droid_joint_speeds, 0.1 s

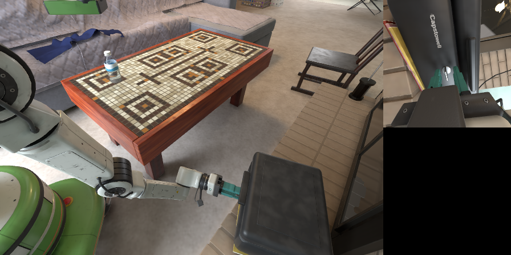R joints -49 9 35 37 -134 -60 56, 820 82 371, 91 -41 0, 0 0 100, 31. Torso joints 156. Camera 610 -238 1080, 5 70 -71, 100 -6 1

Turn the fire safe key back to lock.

[0.02, 0.01, 0.00, -0.01, -0.03, 0.01, 0.01, 1.00, 0.000]
